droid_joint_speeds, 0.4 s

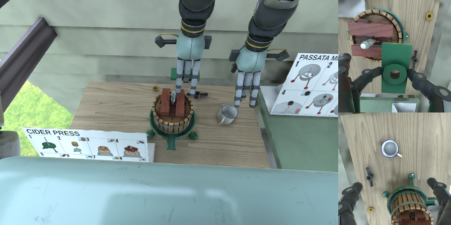R joints 135 36 -129 118 -71 27 -16, 466 -227 305, -3 -8 -100, -100 1 3, 118, tips 0 -69 145, 23 102 129, 0 67 147, -23 103 129. L joints 126 4 -109 97 -70 33 2, 475 -39 338, 1 1 -100, 100 -2 1, 41, tips 0 31 144, 23 -82 144, 0 -28 146, -23 -87 141. Torso joints 709. Base. Camera 121 1 697, 47 2 -88, 5 -100 0

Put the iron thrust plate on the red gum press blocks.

[0.00, 0.00, 0.00, -0.01, 0.00, 0.00, 0.00, 0.07, 0.000, 0.000, 0.000, 0.000, 0.000, 0.000, 0.000, 0.000, 0.000, 0.000, 0.000, 0.000, 0.00, -0.06, 0.25, 0.29, -0.03, -0.06, 0.44, 0.79, 0.000, 0.000, 0.000, 0.000, 0.000, 0.000, 0.000, 0.000, 0.000, 0.000, 0.000, 0.000, 0.000, 0.000, 0.000, 0.000]
